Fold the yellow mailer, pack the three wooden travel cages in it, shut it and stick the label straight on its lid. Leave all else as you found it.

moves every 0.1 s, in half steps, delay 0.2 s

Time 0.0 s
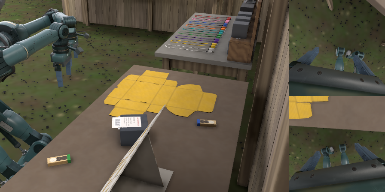C528 R413648554499600500493500400110e373604491 L401664646500600500493500400110e364619711

hold
R500496500 L500496500
R500484500e500484500 L500484500e500484500
R500466500e500466500 L500466500e500466500
R500452500e500454500 L500452500e500454500
R500444500e500452503 L500446500e500452500
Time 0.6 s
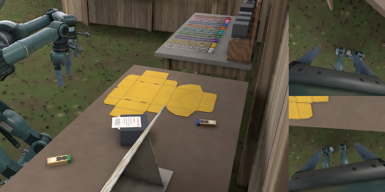C528 R413644554499600500493500400110e373601491 L401660646500600500493500400110e364615711

R500450500e500456503 L500452500e500456500
R500460500e500460500 L500458500e500462500
R500466500e500462500 L500464500e500462500
R500464500e500462500 L500464500e500462500
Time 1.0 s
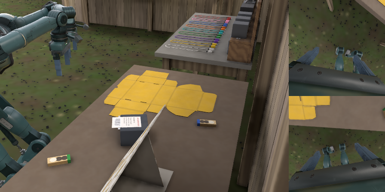C528 R413634554499600500493500400110e373591492 L401650646500600500493500400110e364606710

R500464500e500462500 L500464500e500462500
R500464500e500462500 L500464500e500462500
R500470500e502466499 L500470500e500464500
R500484500e500476497 L500484500e498476501
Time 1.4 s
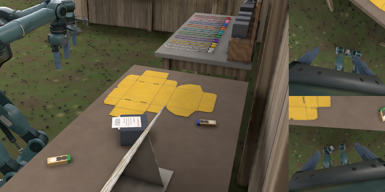C528 R413626554499600500493500400110e373583492 L401642646500600500493500400110e364598710

Re502490499 L500496500
hold
hold
hold
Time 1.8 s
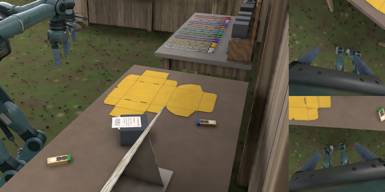C528 R413624554499600500493500400110e373580491 L401640646500600500493500400110e364594711

hold
L499500498
L498500491497498502500
L496502481491498504500
L493504470485496506500
L490504460478492511500
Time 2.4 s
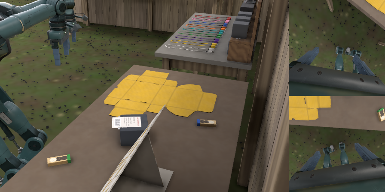C528 R413624554499600500493500400110e373580491 L401640645498600499494499400110e364595710

L487500450472490513500e503504498
L487498440468486517500e503500498
L485492429464482519500e505500496
L486486421461478524500e510502493
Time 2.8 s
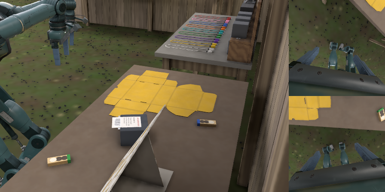C528 R413624554499600500493500400110e373580491 L399641637492598485500484401110e365596710

L488476414456474528500e510504493
L493466410452468533500e510506493
L502454409449464538500e508512497
L516442411448458544500e511508492
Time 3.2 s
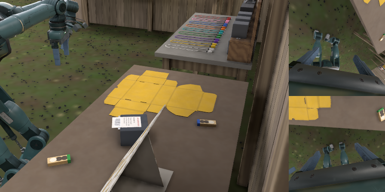C528 R413624554499600500493500400110e373580491 L396637618479585451524456413110e367596709

L531434415449452548500e511506492
L550428423448446554500e511508492
L569426436449440558500e509516496
L591430452451436564500e509516496
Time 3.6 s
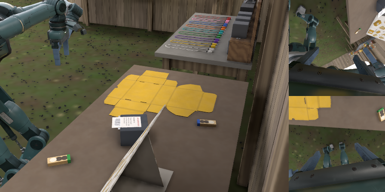C528 R413624554499600500493500400110e373580491 L400625600478553418564445447110e370598707

R500500500 L612442469450432570500e511512492
L632462489453428575500e511516492
L642480507458426581500e513516490
L637478503454432592500e527510475
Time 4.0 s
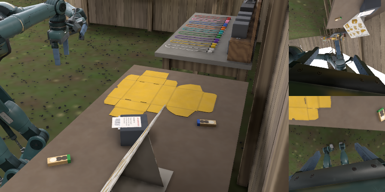C528 R413624554499600500493500400110e373580491 L420612591506516401597477502110e372601705

L626470489445440601500e540512460
L613476478440446607500
L602492479437448609500
L587512483436448612500
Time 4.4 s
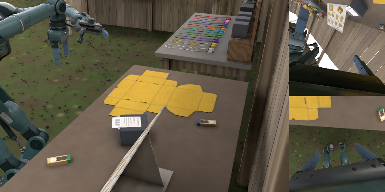C528 R413624554499600500493500400110e373580491 L448607589547502412576550541110e380603698

L568534482435450613500e539518446
L547552480436450612500e537516443
L527566475442450610500e533516443
L511574484446450608500e528514447
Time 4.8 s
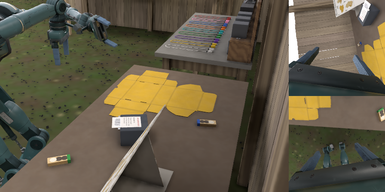C528 R413624554499600500493500400110e373580491 L465611585570516431497598520110e388606686

L508570511448446601500e515510469
L507568537452442596500e508508481
L500572550461440589500e506498488
L492584563478438584500e504492492
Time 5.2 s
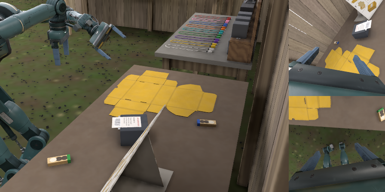C528 R413624554499600500493500400110e373580491 L468626585569548447431566470110e392609678

L484586572491436579500e506488488
L472578573498436571500e506490488
L463562567501440564500e506490491
L458550561504446559500e506492491
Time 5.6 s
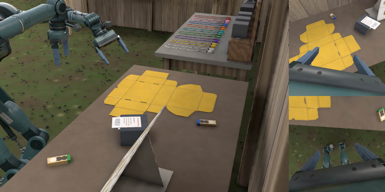C528 R413624554499600500493500400110e373580491 L466643598551579467431514429110e393607676

L457538552507450552500e506492491
Re500500500 L456528545508454544500e504492492
L459518538507460537500e502492493
L464512532507468532500e502492493
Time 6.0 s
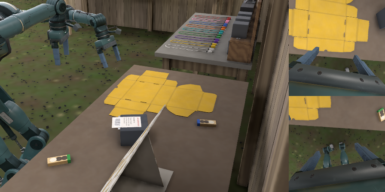C528 R413624554499600500493500400110e373580491 L457653611524596485464495407110e393605675

L469508525506474528500
L477504519506478521500
L482502513505484514500
L489500508503492508500
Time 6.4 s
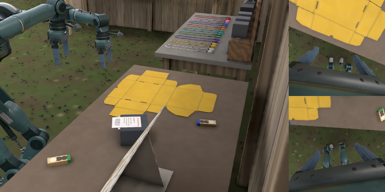C528 R413624554499600500493500400110e373580491 L450655617505600494487494401110e394604674

L495500504501498504500
hold
L500500500500500500500
hold
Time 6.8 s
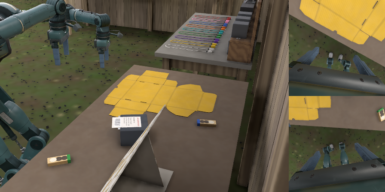C528 R413624554499600500493500400110e373580491 L448655619500600496493496400110e394604674

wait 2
R499500506503502500500
R500502513507504500500
R497504520511506502500e499500496
R496504525517508502500e498500494
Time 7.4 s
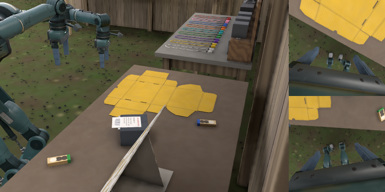C528 R413624554499600501492501400110e373581491 L448655619500600496493496400110e394604674

R498504534522510503500e498504494
R497504542525514504500e498506494
R496500548529518506500e498506494
R495494554533520508500e496506491
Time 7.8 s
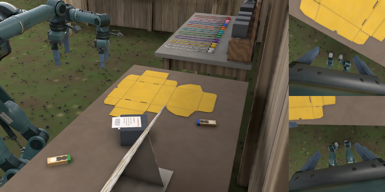C528 R412625561498599515486514402110e373581490 L448655619500600496493496400110e394604674

R494490559537524510500e496508491
R495484564542528513500e494508489
R497476567545532517500e496512488
R502466566548536521500e495512486
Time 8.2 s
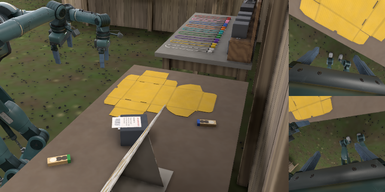C528 R411624573497592539469536412110e372582488 L448655619500600496493496400110e394604674

R508458564551540525500e492508486
R511448559554546532500e491510484
R519438553556550538500e491516482
R530430540560554547500e490516480
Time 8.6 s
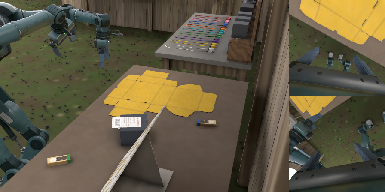C528 R412617585498575566444553437110e371584487 L448655619500600496493496400110e394604674

R540424527563558555500e487514480
R553420511566562565500e486516478
R564420492569562573500e484512479
R575422470574562580500e483514478
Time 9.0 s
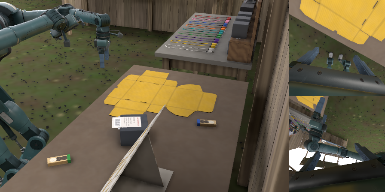C528 R419601594513537592408539497110e368587482 L448655619500600496493496400110e394604674

R580432450578560584500
R584444432582556586500
R585460417586554586500
R582476402589552583500e483518480
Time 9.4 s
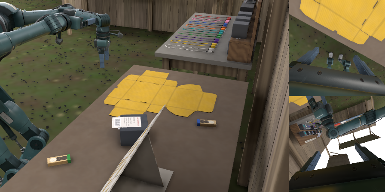C528 R435586587544503590415470542110e365590477 L448655619500600496493496400110e394604674

R577494388591550579500e479514478
R569508379592550574500e480514480
R559526371594552570500e477510479
R547542365595554564500e478512481
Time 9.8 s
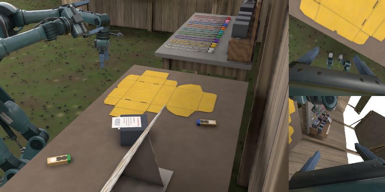C528 R452582565577489562468408523110e360593473 L448655619500600496493496400110e394604674

R531554365595554557500e481514484
R518566367593556551500e481512484
R502574369588560544500e478506484
R487580375583562538500e479506486
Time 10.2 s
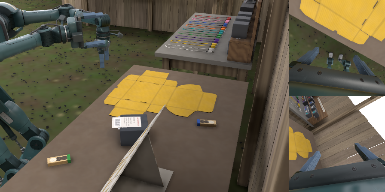C528 R460592537598500522509409459110e356596469 L448655619500600496493496400110e394604674

R473582383577564533500e479506486
R460584393571564529500e480506487
R448582404565564524500e480510487
R440576413557564520500e482510489
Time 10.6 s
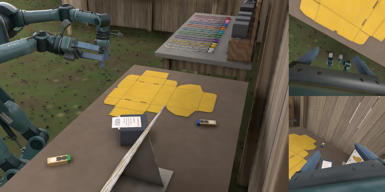C528 R457609511595526484498451413110e351597466 L448655619500600496493496400110e394604674

R434570422549564519500e487508492
R433564433542562516500e486506491
R430556442536558511500e488506494
R431548451530554510500e488504494
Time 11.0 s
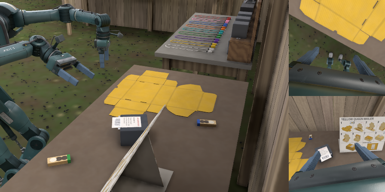C528 R444624493576550458460485410110e347599464 L448655619500600496493496400110e394604674

R435540459524550509500e488500494
R439534465519544508500
R444528472515538506500
R451522477511534504500
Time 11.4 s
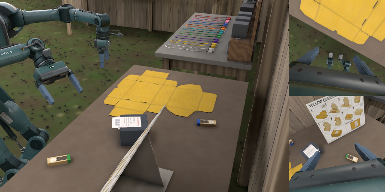C528 R429634483553565445429499430110e345600462 L448655619500600496493496400110e394604674

R460516483508528504500
R469512488505522504500
R477508492502516503500
R486504495502508503500
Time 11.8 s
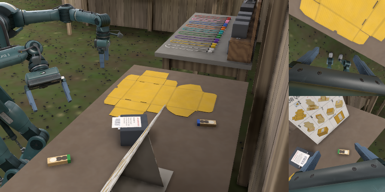C528 R419638479537571440415501448110e343601461 L448655619500600496493496400110e394604674

hold
R499500498
hold
hold
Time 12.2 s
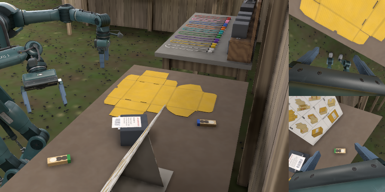C528 R417639478533572439412500453110e343601461 L448655619500600496493496400110e394604674

hold
B501502499
B505505497
B509509495
B513514493
B517519491
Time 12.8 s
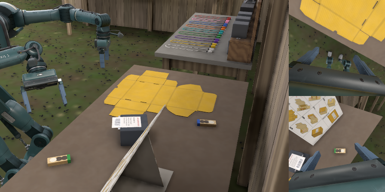C528 R417639478532572439412500453110e343601463 L449655619500600496493496400110e396604675

B520522489
B523525487
B526528485
B529532484
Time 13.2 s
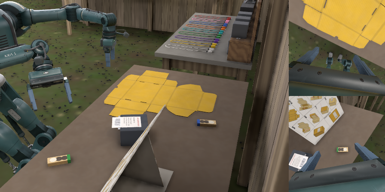C528 R422639483531572438410500456110e348601470 L458655623500600496490496401110e408604680

B532534483
B533536482
B535537481
B535537481
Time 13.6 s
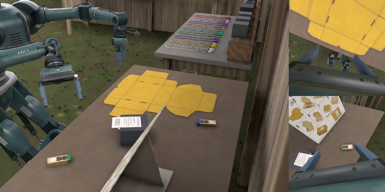C528 R430639490528572436408500460110e356601481 L473655628499600496485496401110e426604688

B536538481
B536538480
B535537480
B534536481
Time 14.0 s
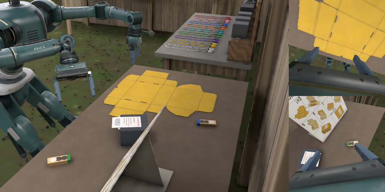C528 R441639498524572435406500465110e366601493 L491655633499600496480496402110e448604696

B532535483
B530533483
B528530484
B526527486
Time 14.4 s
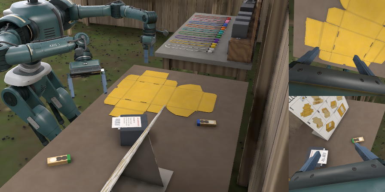C528 R450639503521572434405500470110e374601501 L507655636499600496475496403110e464604700

B522524488
B519521490
B515517492
B511512494
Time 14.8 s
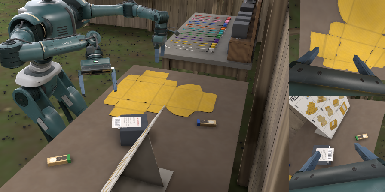C528 R459639509518572433403500474110e383601511 L522655639499600496470496405110e483604705

B507508495
hold
R500500500
hold
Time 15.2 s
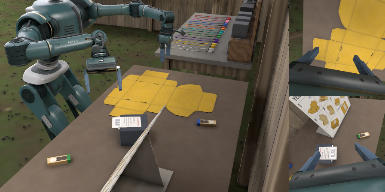C528 R462639511516572433403500476110e386601513 L527655640499600496469496405110e488604706

hold
hold
R511508514505494504500 L505524496
R523518531509486508500 L511548492
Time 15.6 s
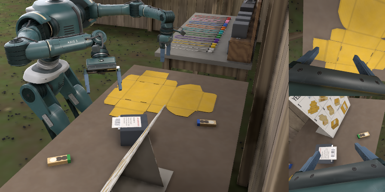C528 R462639511516572433403500476110e386601513 L527655640499600496469496405110e488604706

R537526547514478512500 L516574488
R545530554517474512500 L519586486
R546532558518472514500 L519594486
R546534558518472514500 L520592487
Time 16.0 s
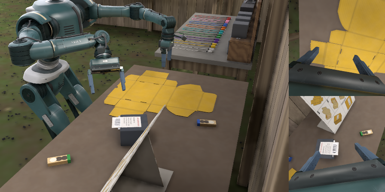C528 R467643518519578441406496465110e392602514 L529667638498600496469496405110e488611702

R547534560518472514500e545500514 L517578490
R547534560518470514500e548498517 L514562495
R546530558518470514500 L506544495
R546532558518472514500 L502532496
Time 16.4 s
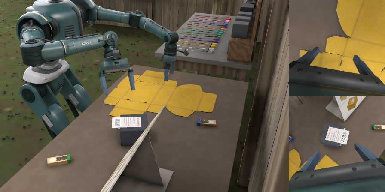C528 R477651530521587455416492446110e402602517 L533684635498600496468495405110e487619695

R546532558518472514500 L500520497e500502493
R547534560518472514500 L499514498
R547534560518472514500
R547534560518472514500 L499510498
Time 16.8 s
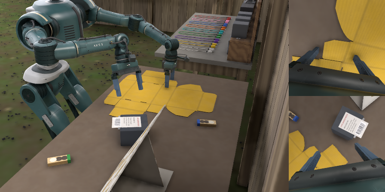C528 R487657543519594472431492428110e413604522 L534690635499600496469496405110e487621693

R546534558518472514500
R549536559518472514500
R550544557518472514500
R549552556516472515500
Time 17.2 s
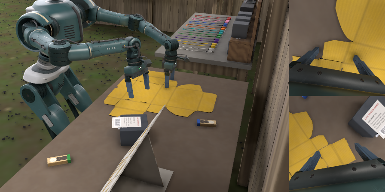C528 R495664554514598486445496416110e421607528 L534690635499600497469497405110e487620693

R549566549515476514500e557530563
R547576537513480510500
R534576519508488504500
R523564508504494502500
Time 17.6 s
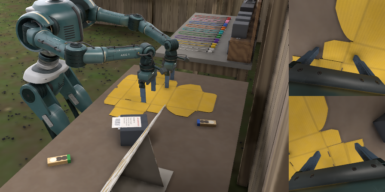C528 R506674566504600500463502407110e433614540 L534690635499600497469497405110e487620693

R513548500
R507534502
R503522500
R501514502
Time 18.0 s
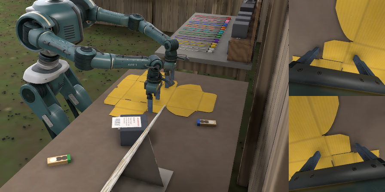C528 R511689569501600505469505405110e439621549 L534690635499600497469497405110e487620693

hold
hold
hold
R507506510 L495506486
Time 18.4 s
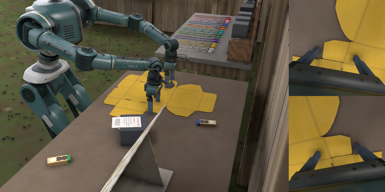C528 R511690569501600503468503405110e439622550 L534690635499600497468497405110e487620693

R512502519506500498500 L491502477495502504500
R513502520 L490500473
R506502515503500498500 L494500482497500502500
R504500509499500498500 L496500491502500499500
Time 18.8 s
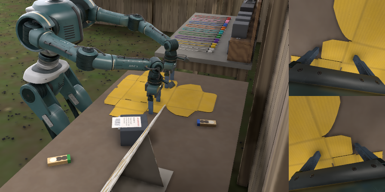C528 R513690571501600503468503405110e440622552 L533690633499600497468496405110e487621691

R503496508496498501500 L497498492506500498500
R503494508491498504500 L497492492510500497500
R502490509488500504500 L497488492512500496500
R503482510490500503500 L494480489509502496500
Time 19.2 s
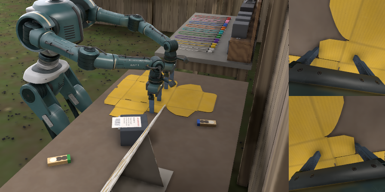C528 R513690571500600500468500405110e442621554 L533690632500600501468501405110e487620688

R502472513 L495472486
R506460521503500498500 L492460479496502501500
R509452528512500496500e500474493 L489452471486500505500
R511448534524498492500 L487448462474500509500
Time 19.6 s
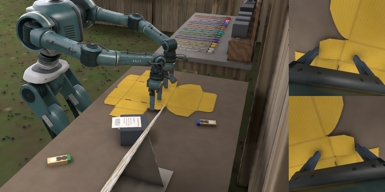C528 R513685572498600493468492405110e443618555 L532685631503600507468508406110e487617686

R509452533534498489500 L488452467465502513500
R499474498538500487500 L498476501462502513500
R487504462540500487500 L513504538461500511500
R483532450539500489500 L517530550462500513500
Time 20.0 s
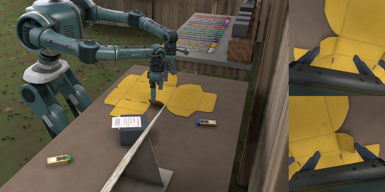C528 R515675577503599510469511406110e440616549 L531675626496599490468489406110e488616694

R487544462538500487486 L513544538462500513486e488538561
R496530488536500488500 L504532512462500513500e489536538
R504502509536500488475 L498502491464500512474
R509472526530500490500 L491472474470500510500
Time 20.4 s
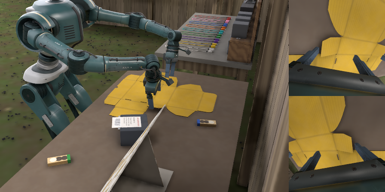C528 R512682569512592537471539413102e430625539 L533682634487592463470461413103e486624707

R509458533524500492479 L489458468476500508478
R516466548514500495500 L483464453486500505500
R519486556504500499486 L480484443496500501486
R520506560e523498528 L479506438
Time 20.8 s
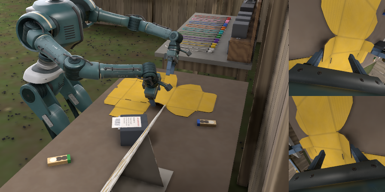C528 R514676574518582555474558422069e430627539 L532676629481582445474442423069e486626707

R518522554500500500500e520504527 L482522446500500500500
R515536544e515512526 L486536458
R509542533 L489542468
R506532518 L494534482
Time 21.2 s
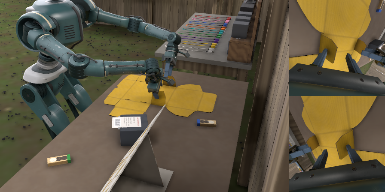C528 R518677586518581555474558423060e434628545 L527677617481581445474442423060e486628700

R502516506498500501500 L498516494502500499500
R498486494488500504500 L503486508512500496500
R494464482475500506506 L507464520524500492506
R490464470467500509500 L511464529532500489500
